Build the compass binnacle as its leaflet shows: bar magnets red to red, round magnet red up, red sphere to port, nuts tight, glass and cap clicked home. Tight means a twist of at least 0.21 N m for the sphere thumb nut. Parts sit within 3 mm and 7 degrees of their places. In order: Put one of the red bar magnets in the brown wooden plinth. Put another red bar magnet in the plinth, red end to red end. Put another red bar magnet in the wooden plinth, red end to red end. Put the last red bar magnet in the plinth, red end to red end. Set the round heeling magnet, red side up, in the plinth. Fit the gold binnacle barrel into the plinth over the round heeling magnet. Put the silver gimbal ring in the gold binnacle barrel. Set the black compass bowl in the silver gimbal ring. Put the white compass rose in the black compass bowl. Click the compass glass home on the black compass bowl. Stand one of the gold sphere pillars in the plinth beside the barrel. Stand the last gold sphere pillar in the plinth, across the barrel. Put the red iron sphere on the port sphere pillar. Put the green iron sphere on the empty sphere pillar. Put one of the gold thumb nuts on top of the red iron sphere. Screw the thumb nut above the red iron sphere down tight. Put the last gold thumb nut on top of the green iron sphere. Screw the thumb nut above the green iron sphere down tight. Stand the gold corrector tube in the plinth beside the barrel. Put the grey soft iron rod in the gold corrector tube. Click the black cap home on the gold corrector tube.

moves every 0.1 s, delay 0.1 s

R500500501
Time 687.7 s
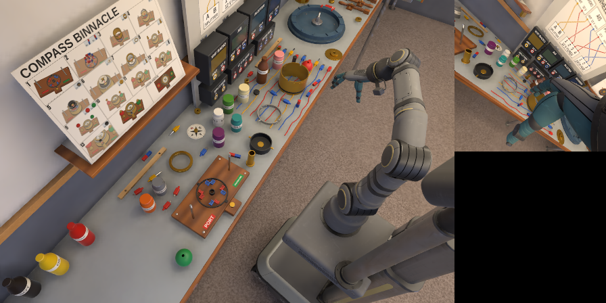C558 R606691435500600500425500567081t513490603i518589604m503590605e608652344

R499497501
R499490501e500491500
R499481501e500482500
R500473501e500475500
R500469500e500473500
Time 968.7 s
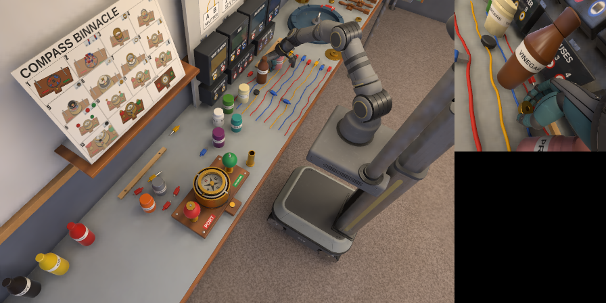C558 R553762539500600500400500505023t513520604i520556605m505556605e608671484

R500457500
R500447500499500500500t500511498
R500437499499500501500
R498430494497498502500
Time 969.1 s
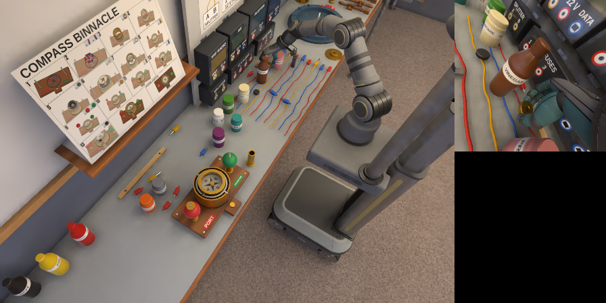C558 R553750539500600500400500505023t513520604i520555605m505556605e609665480

R495428485494496504500
R491435472488492508500t500512497i499495499m500493498
R485449458482487512500t500514496i499494499m500492497
R480467445477484514500t500515496i499493499m500491497
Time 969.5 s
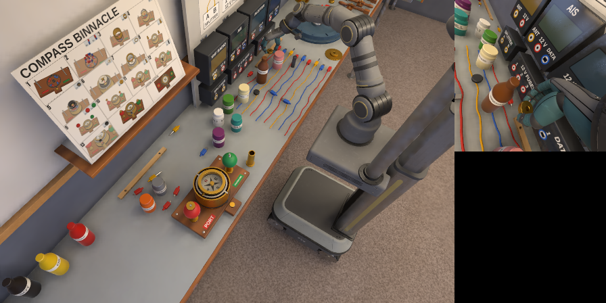C558 R552728535496600494400496501022t513520604i520555605m505556605e612657474

R476483436475483514500
R474495430476485512500
R473500427479487508500t500515496i499494498
R473503425484491504500e493490483
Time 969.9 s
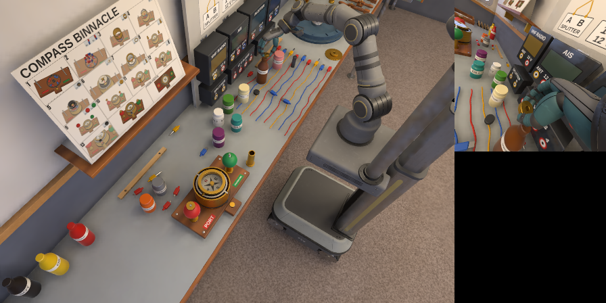C558 R545720515485594468403480487022t513521604i520555605m506556605e613655473

R473503424489495500500
R473502423494498497500
R474501423499501495500
R475501422502503493500
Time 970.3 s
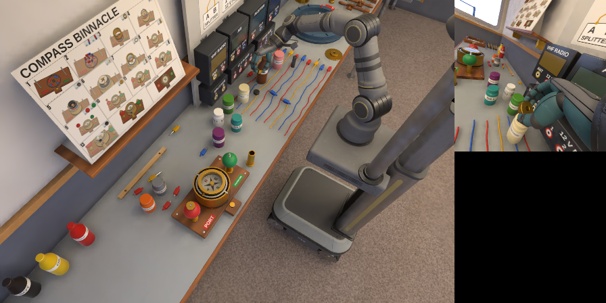C558 R536720490486588454404476483022t513521604i520555605m506556605e612651466

R475501422503504492500
R475501423504504491500
R475501423504504491500
R474500423505504492500
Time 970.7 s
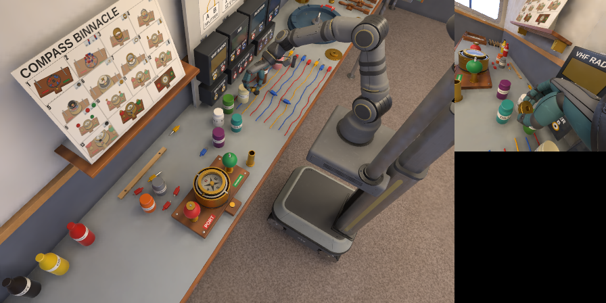C558 R528721465492590457402485486022t513521604i520555605m506556605e612645453

R474500423505504493500
R474499423507503494500
R475499422509501495500
R475498422513499496500
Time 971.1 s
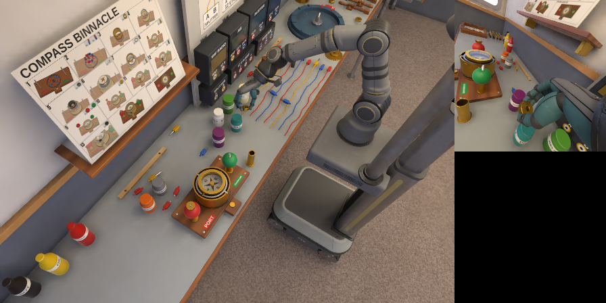C558 R520722440499593462401495490022t513521604i520555605m506556605e612643444

R475497421516497498500
R476497424519495501500
R477498428520493503500
R481502438519493504500
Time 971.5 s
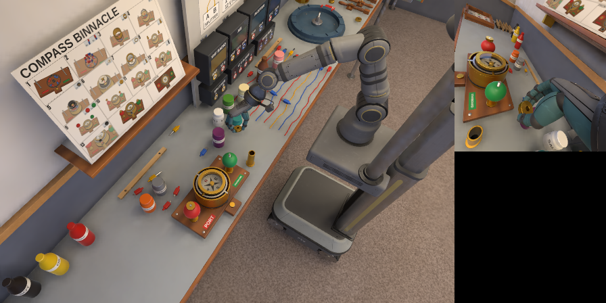C558 R512722415504598479401501487022t513521604i520555605m506556605e607644436

R485508449516494504500
R490510465511496503500
R494507481
Rt501513497i499495499m499492497
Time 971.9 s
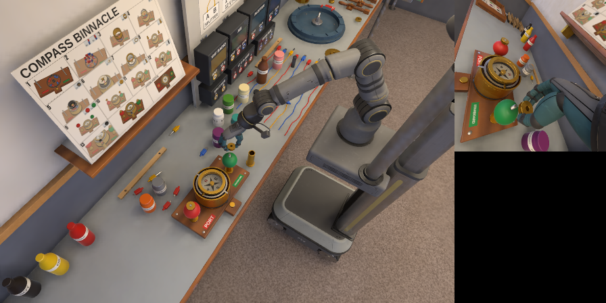C558 R506724398501600497402500480022t513521604i520555605m506556605e601647426

R500500499501500501500t500510498i499496499m499493498
hold
hold
hold
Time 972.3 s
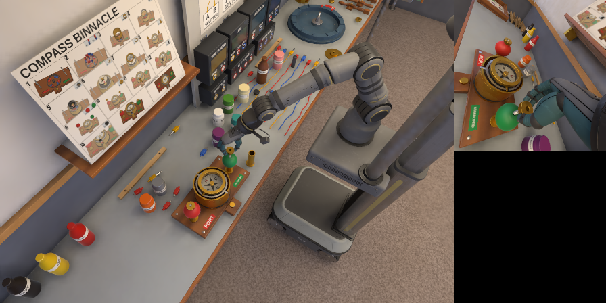C558 R506724396500600500402500479022t513520604i520555605m505556606e601647424

R500500501
R500501501501500500500
R499503501
R499504501502500501500
R499505501502500501500
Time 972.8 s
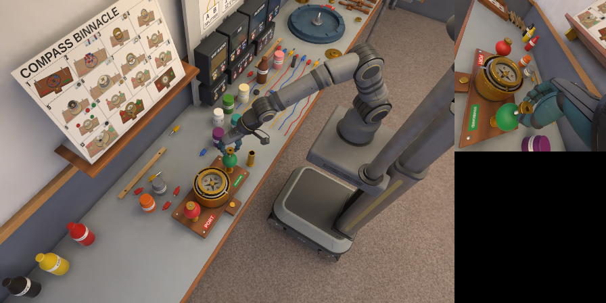C558 R506725396500600501402500479022t513520604i520555605m505555606e601647423

R500505501
R500505500
R500505501
R500505501
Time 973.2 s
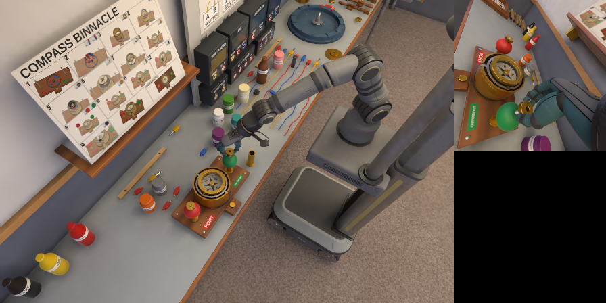C558 R505727396499600502402499479022t513520604i520555605m505555606e600648422

R500505501
R500505501
R500505501
R500505502
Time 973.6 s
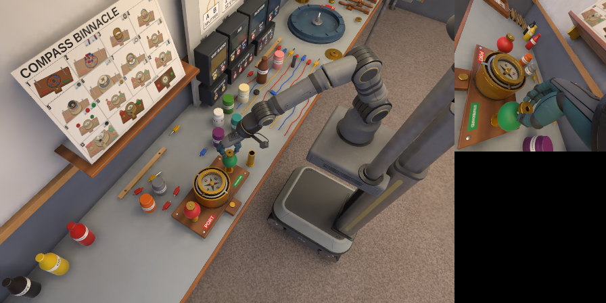C558 R505729396499600503402499479022t513520604i520555605m505555606e599648422

R500504502
R500504501
R500503501
Rt500513496
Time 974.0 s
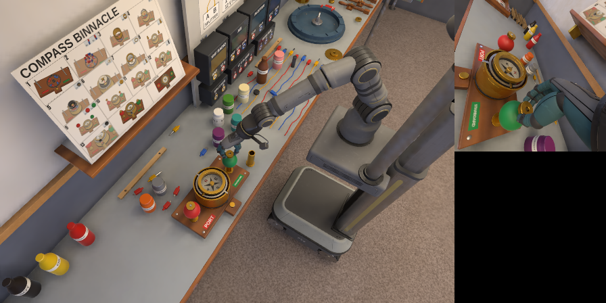C558 R505730396499600503402499479022t513520605i520554605m505555606e599649422

R500499501t500515496i499496499m500493497
Rt500516496i499495499
Rm500492497
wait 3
Rt500512497i500496499m500494498
Rt500504499i500499499m500498499
Rt500499500i500501500m500501500
Rt500499500i500502500m500501500
Rt500498500i500502500m500502500
Rt500498500i500503500m500503500
Rt500495500i500507500m500507500
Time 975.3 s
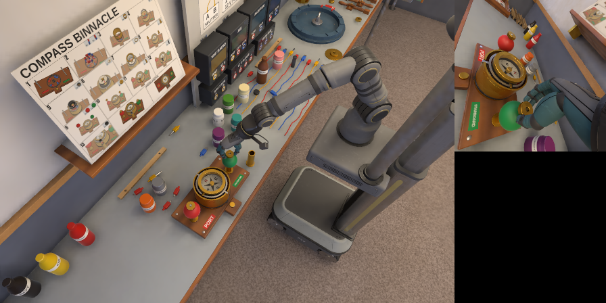C558 R505730396499600503402499479027t513517604i520556605m505557606e599649422

Rt500496500
Rt500499500
hold
R501500502
R506500504499498499500t500501500
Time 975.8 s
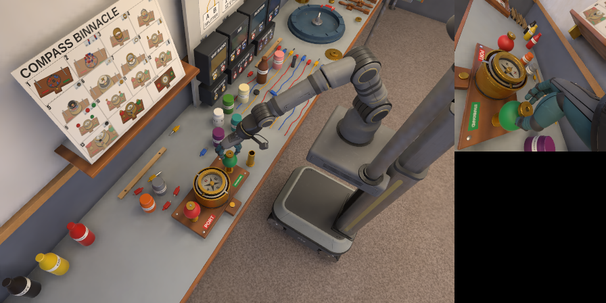C558 R505730396499600503402499479036t513514604i520563605m505563606e599649422

R510499507497496499500
R508499517497494499500
R501499524498494499500
R487500517499494499500
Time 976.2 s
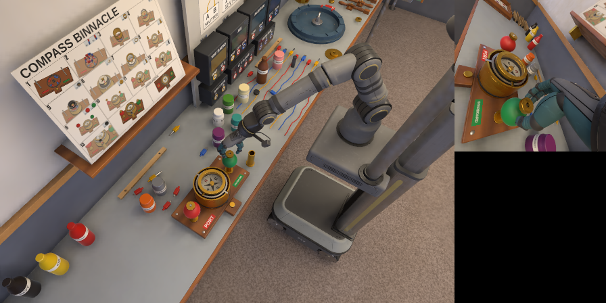C558 R507730397499600500403499476037t513515604i520565605m505564606e600648425

R477499503500494499500
R482500487500494500500i500497500
R495500478500494500500i500499500
R505499473500494501500
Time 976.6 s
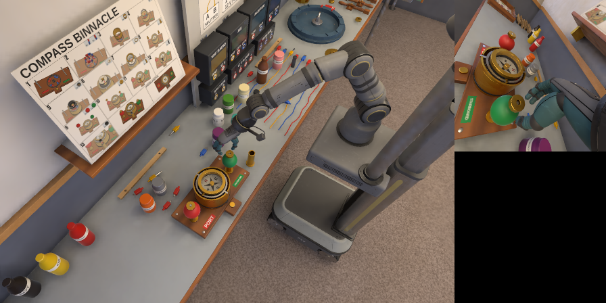C558 R502730400501600500405501469035t513515604i520563605m505564606e595650428

R510499472499493501500
R519499481499493500500t505504500i500501500
R527499495500494500500t506507500
R519499513500494500500
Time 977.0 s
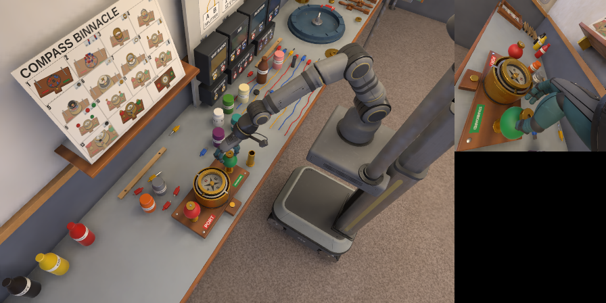C558 R505730392500600500407500462039t511512605i520563605m505564606e595650427

R504499524500494500500t501501500
R491499531500494500500t499500500
R486500533500494500500m500497499
R480500519500494500500
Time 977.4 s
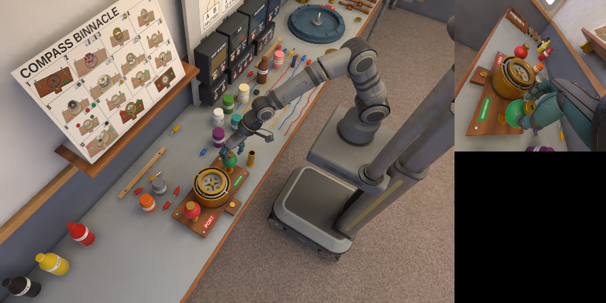C558 R508730396500600500410500456036t514516604i520564605m506567606e597649432

R476500501500494500500i499496500
R485500485499494500500i499496500
R499500478500494500500i500499500
R510499475500494500500
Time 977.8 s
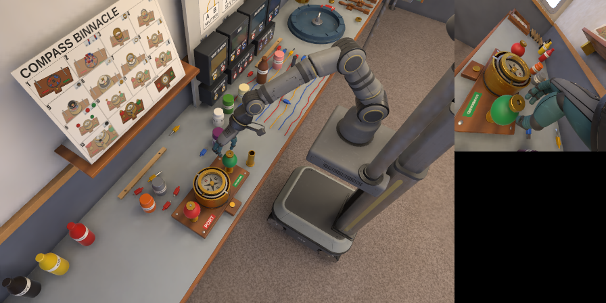C558 R502730399500600500413500450034t513516604i520563605m506563605e592652435

R515499475500494500500
R523500485499494500500t505503500
R527500500499494500500t507506500
R516500516500494500500t504505500
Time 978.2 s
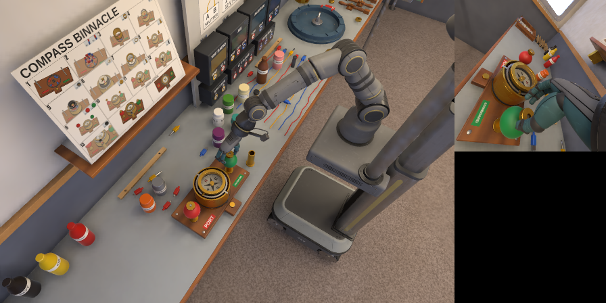C558 R506730392500600500417500444038t511512605i520563605m506563605e593652434

R499499524500494500500t501501500
R486500528500494500500t499500500
R480500530500494500500m499498500
R477500515500494500500
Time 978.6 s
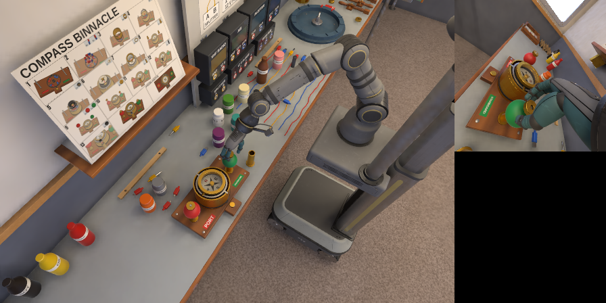C558 R508730397500600500421500438036t514516604i520563605m506566606e594651438

R476500496500494500500
R488500482500494500500i499496500
R504500478500494500500i499499500
R516499478500494500500
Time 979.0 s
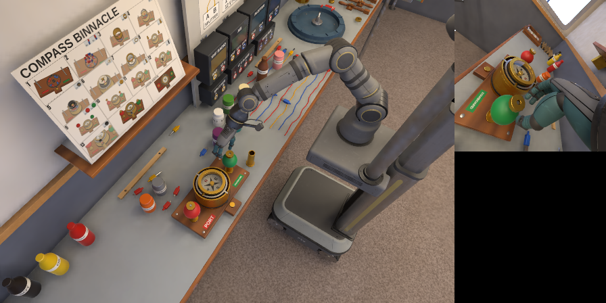C558 R501731398500600500426500433034t513516604i520563605m505563605e589656440

R521499479499494500500
R526499490499494500500t505503500
R527499505500494500500t506506500
R513500518500494500500
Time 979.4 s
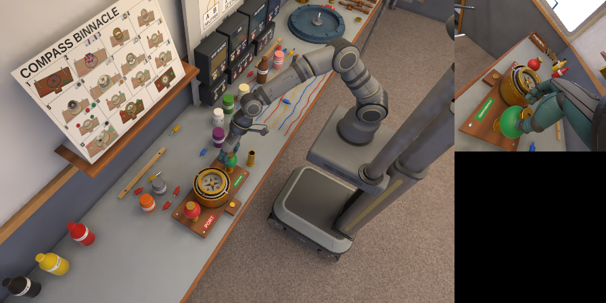C558 R507731392500600500431500428038t511512605i520563605m505563605e590654439

R494500523500494500500t500501500
R480500525500494500500
R474500525500494500500
R475500510500494500500
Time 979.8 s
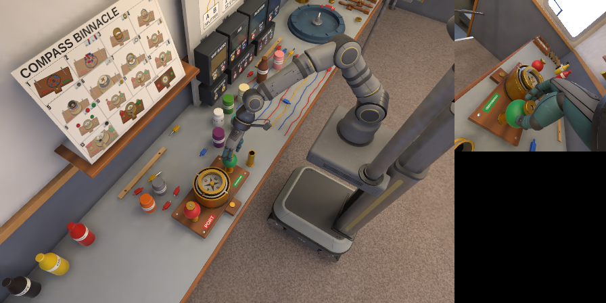C558 R508731397500600500436500423036t513516604i520563605m506566606e591655444

R478500492500494500500i500497500
R493500480500494500500i500497500
R509500479500494500500i500499500
R520499481500494500500
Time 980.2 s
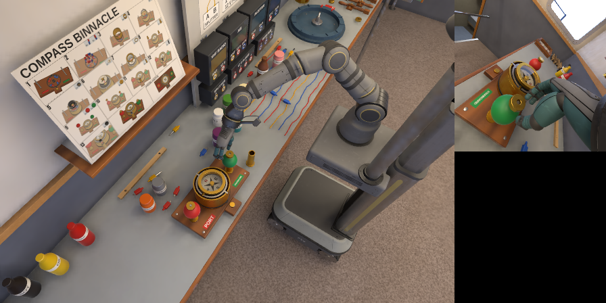C558 R501731397500600500441500419035t513516604i520563606m505563605e585660444

R523499482500494500500
R518499484t505503500
Rt506506500
Rt504507500
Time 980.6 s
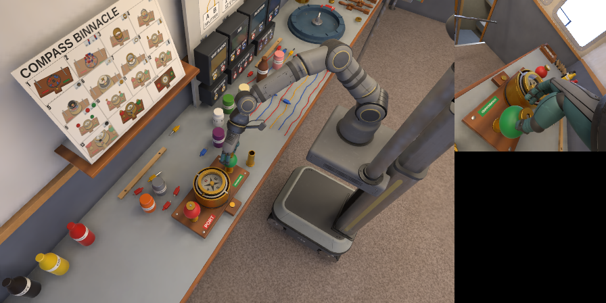C558 R507731392500600500447500416040t511510605i520563605m505563605e587658443

Rt501503500
Rt499500500
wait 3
R501499502
hold
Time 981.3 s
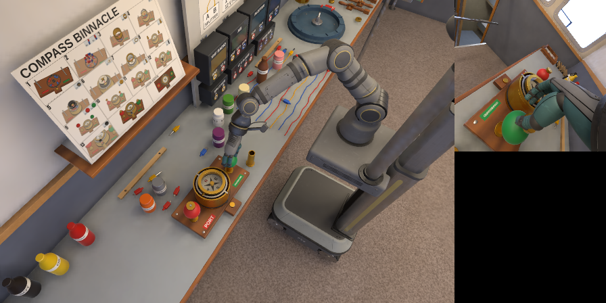C558 R508731390500600500447500415035t513516605i520563605m505563605e587658442

hold
hold
R510499512499498500500
R515499522499496500500
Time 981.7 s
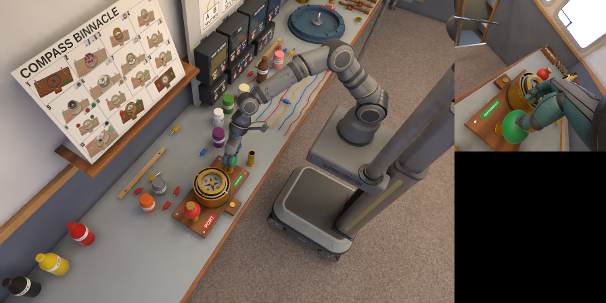C558 R508731391500600500447500415035t513516605i520563605m505563605e588657443

R506499526500494500500
R489499523500494500500
R475499520500494500500
R470500519500494500500
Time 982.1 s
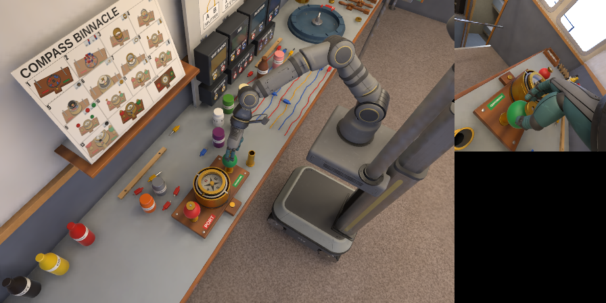C558 R509730397500600500453500412036t513516605i520563605m506566606e589657447

R474501504500494500500
R481501487500494500500
R498500479500494500500
R513500481500494500500
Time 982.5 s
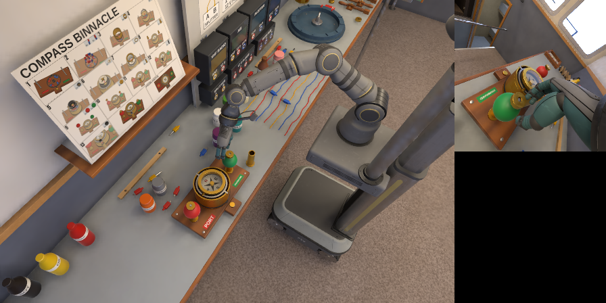C558 R501731397500600500459500409035t513516605i520563606m505563605e582665446

R524499486500494500500
R528499489500494500500
R527499502500494500500
R522499516500494500500t505505500
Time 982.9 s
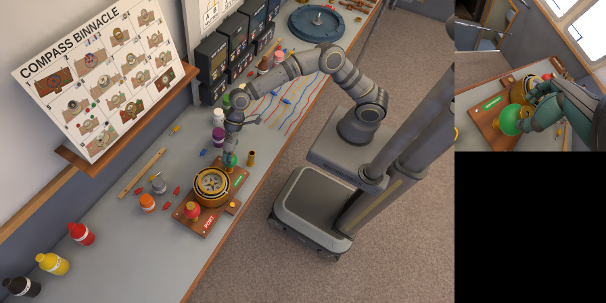C558 R507731393500600500465500406039t510512605i520563605m505563605e583663446

R504499522t502504500
R486499519t500501500
R473500515
R468501514
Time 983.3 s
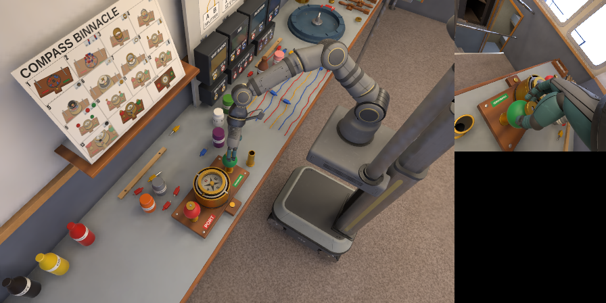C558 R508730398500600500469500405036t513516605i520563605m506567606e585662449

R474501500
R483501485
R500500479
R515499483
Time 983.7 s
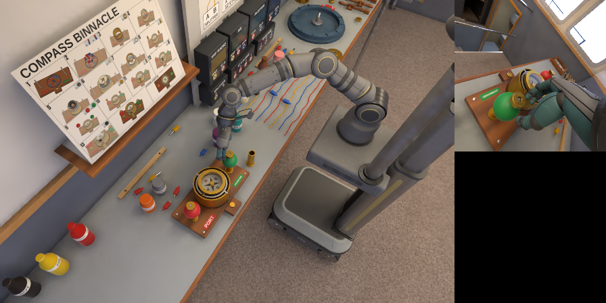C558 R501731397501600500469500405035t513516605i520563606m505563605e579668446

R525499488
R528499491
R528499502t504502500
R522499516t505505500
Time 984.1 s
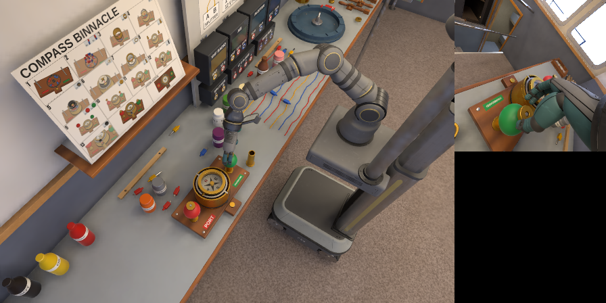C558 R507731393500600500469500405039t510511605i520563605m505563605e582664446

R504499522
R485500519t501501500
R472500515
R468501514t499500500
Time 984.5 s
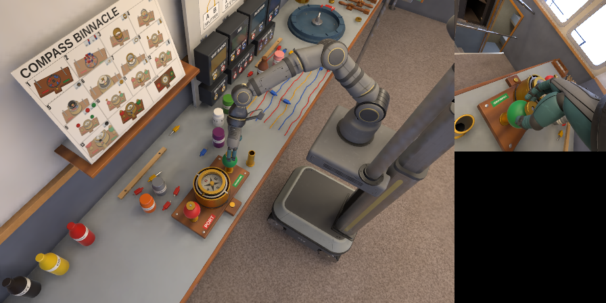C558 R508731398500600500469500405036t513516605i520563605m506567606e585662449

R474501500
R484501485
R501500479
R515499483
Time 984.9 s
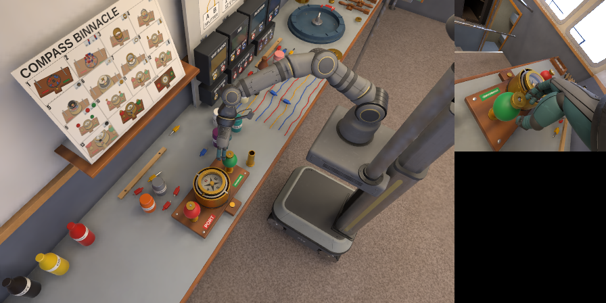C558 R501731397501600500469500405035t513516605i520563606m505563605e579668446

R524499488
R528499491
R527499502t504502500
R522499516t505505500
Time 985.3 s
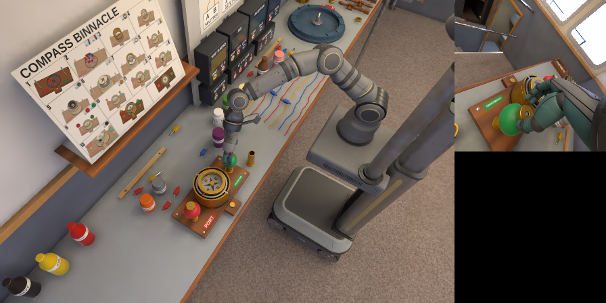C558 R507731393500600500469500405039t509511605i520563605m505563605e582664446

R504499522
R486500519t501501500
R473500515
R468501514
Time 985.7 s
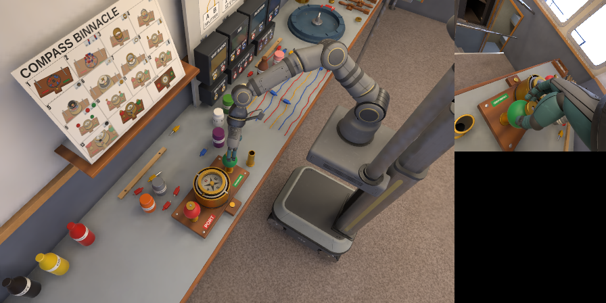C558 R509731398500600500469500405036t513516605i520563605m506567606e585662449

R474501500
R483500485
R500500479
R515499483
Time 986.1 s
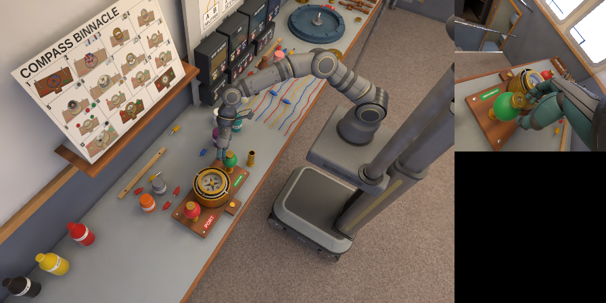C558 R501731397501600500469500405035t513516605i520563606m505563605e579668446

R525499488
R527499489
R521499490
R513499493t504506500
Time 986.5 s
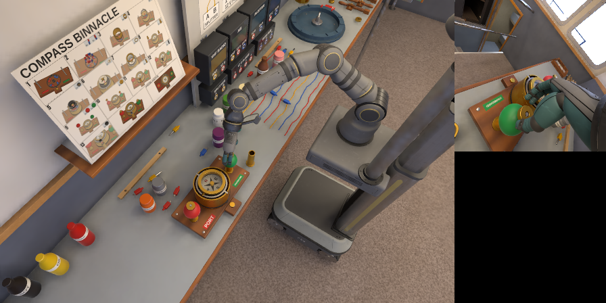C558 R507731393500600500469500405039t510511605i520563605m505563605e582664446

hold
Rt501502500
Rt499500500
Rt499499500
R503500508
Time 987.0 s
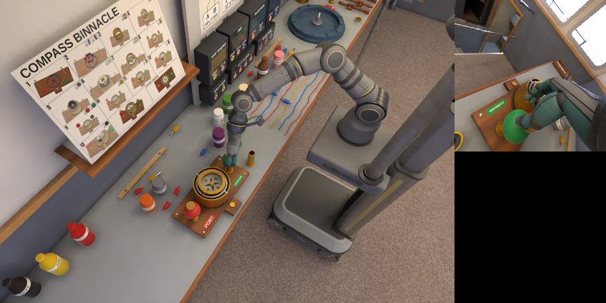C558 R509731391500600500469500405034t513516605i520563605m505563605e584662446

R509500520
R505500525
R492500522
R478500516
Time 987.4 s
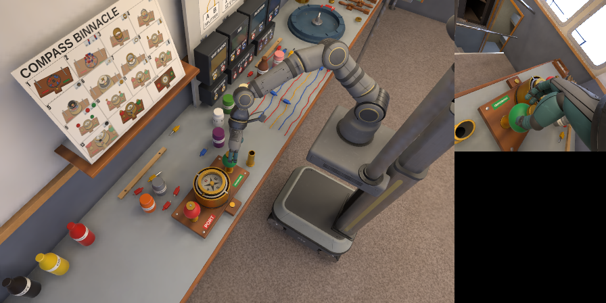C558 R511731396500600500469500405035t513515605i520563605m505563605e586661448

R469500516
R470500508
R477500492m500496499
R492500480m500499500
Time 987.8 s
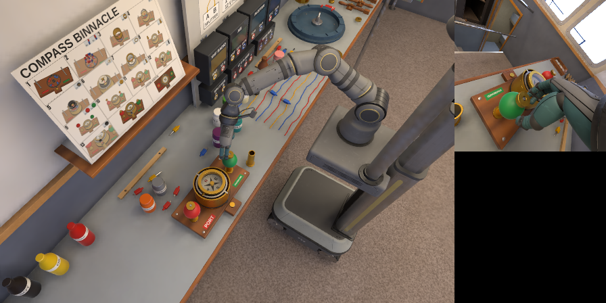C558 R502731399500600500469500405036t512515605i520566606m505563605e581666448

R509500480
R521499486m500501500
R527499489
R528499496
